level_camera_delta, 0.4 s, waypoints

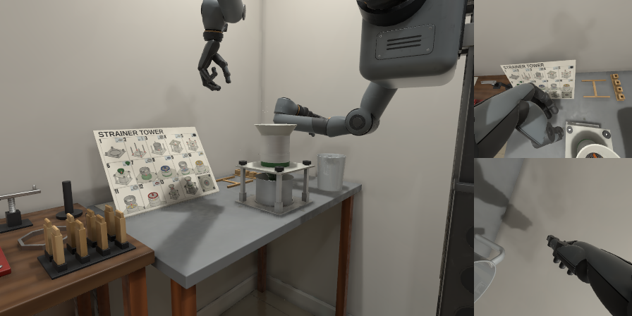R 400 49 1244, 90 32 -29, 27 9 96, 0, tips 67 95 79, 27 81 104, 6 85 111, -16 79 106. L -52 -112 970, 54 84 10, 83 -51 -21, 26, tips 17 -25 123, 25 -67 125, 6 -68 124, -13 -40 66. Base. Camera 312, 0 15 99, 100 0 0

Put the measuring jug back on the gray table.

done
